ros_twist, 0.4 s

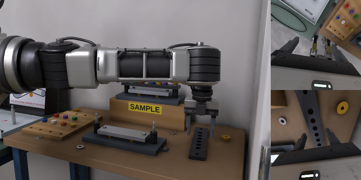R 351 -579 23, 0 0 -100, -22 -98 0, 66. L 367 168 244, 0 0 -100, 0 -100 0, 110. Base. Camera -471 -427 347, 97 9 -21, 9 -100 0

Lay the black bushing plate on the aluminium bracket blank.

right_twist: {linear: {x: -0.002, y: 0.002, z: -0.053}, angular: {x: 0.00, y: 0.00, z: 0.00}}
right_gripper: {position: 0.066}
left_twist: {linear: {x: 0.000, y: 0.000, z: 0.000}, angular: {x: 0.00, y: 0.00, z: 0.00}}
left_gripper: {position: 0.110}
cmd_vel: {linear: {x: 0.000, y: 0.000}, angular: {z: 0.000}}
